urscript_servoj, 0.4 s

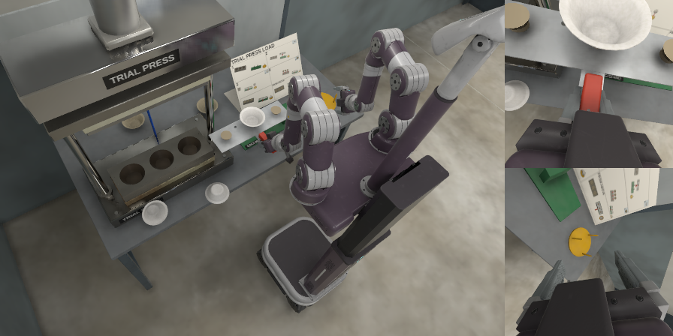R joints 19 21 52 121 0 -62 -90, 394 -303 1041, 70 -24 -67, 64 -22 74, 94. L joints -24 24 60 105 21 -50 5, 405 104 987, 65 1 -76, 1 -100 0, 30. Torso joints 879. Base. Camera -241 709 2209, 40 -34 -85, -56 -82 7
servoj([0.3274, 0.3679, 0.9092, 2.1103, 0.0057, -1.0781, -1.5688]) # right
rq_move(0) # right
servoj([-0.4131, 0.4181, 1.0492, 1.8387, 0.3642, -0.8643, 0.0859]) # left
rq_move(173) # left
set_torso([0.879])
set_base([0.000, 0.000, 0.0000])

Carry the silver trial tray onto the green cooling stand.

servoj([0.3283, 0.3684, 0.9094, 2.1100, 0.0038, -1.0784, -1.5683]) # right
servoj([-0.6070, 0.5310, 0.9842, 1.7116, 0.5609, -0.8018, 0.0688]) # left
rq_move(255) # left
set_base([0.000, 0.000, -0.0002])
